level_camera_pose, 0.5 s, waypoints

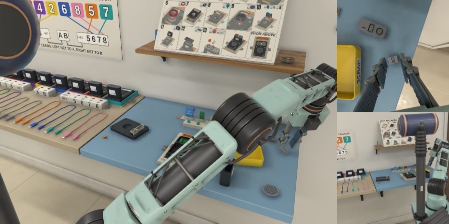R 399 534 761, -5 94 33, 99 1 12, 30. Base. Camera 578, 0 48 88, 100 1 0
R600633440495594533599501512030 B500500500

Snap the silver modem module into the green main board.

R600637441496594533599501511030
